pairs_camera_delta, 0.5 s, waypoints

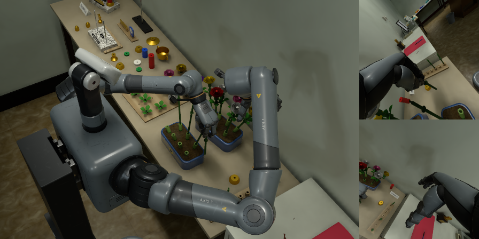R 232 -29 1307, -1 65 76, 83 -42 38, 96, tips 17 -13 122, 29 106 124, 6 107 125, -18 107 121. L 100 56 1659, 5 71 71, -61 -54 58, 0, tips 17 -40 123, 24 -50 124, 6 -55 124, -14 -42 56. Base. Camera 2333, 1 -65 -76

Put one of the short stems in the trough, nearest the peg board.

R: position x=+0 y=+0 z=+0 rotation rx=+0.0 ry=+0.1 rz=+0.0 | L: position x=-85 y=-75 z=+57 rotation rx=-6.2 ry=-9.0 rz=-15.2 thumb thumb_x=-1 thumb_y=-6 thumb_z=-2 index index_x=+0 index_y=+1 index_z=+0 middle middle_x=+0 middle_y=+4 middle_z=-2 ring ring_x=+0 ring_y=-1 ring_z=+0
